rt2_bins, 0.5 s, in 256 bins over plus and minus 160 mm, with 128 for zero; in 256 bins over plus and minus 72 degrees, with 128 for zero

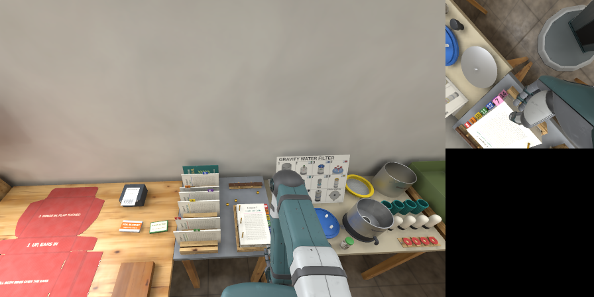R 364 29 86, 95 21 -23, -20 -15 -97, 13, tips 15 33 125, 21 61 125, 4 61 126. Base. Camera 21 185 1028, 71 11 -70, 15 -99 0

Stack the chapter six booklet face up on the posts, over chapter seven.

0 144 133 175 110 128 149 220 128 128 128 128 128 128 128 128 128 128 128 128
